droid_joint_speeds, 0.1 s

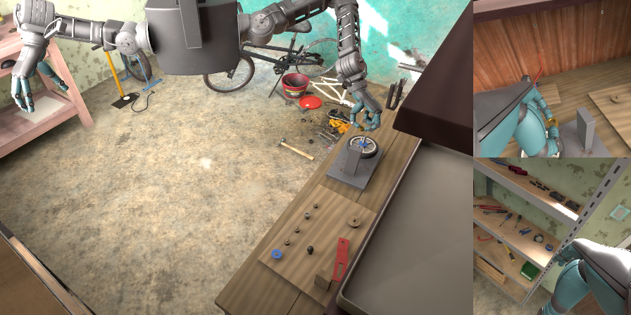R joints 2 104 29 120 87 -86 69, 454 -396 403, 9 12 -99, 85 -53 1, 96, tips 15 -12 123, 21 106 124, 4 106 125, -13 107 122. L joints 49 117 -68 124 53 -37 99, 421 555 159, 33 -22 -92, -60 -80 -2, 5, tips 18 -32 107, 18 -60 108, 6 -44 67, -10 -41 59. Torso joints 462. Base. Camera 1237 128 882, -71 -1 -70, 5 100 -6

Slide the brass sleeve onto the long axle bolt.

[0.00, 0.00, 0.00, 0.00, 0.00, 0.00, 0.00, 0.00, 0.000, 0.000, 0.000, 0.000, 0.000, 0.000, 0.000, 0.000, 0.000, 0.000, 0.000, 0.000, 0.05, 0.02, -0.53, -0.13, -0.55, 0.40, 0.32, 0.98, 0.000, 0.000, 0.000, 0.000, 0.000, 0.000, 0.000, 0.000, 0.000, 0.000, 0.000, 0.000, 0.001, 0.000, 0.000, 0.00]
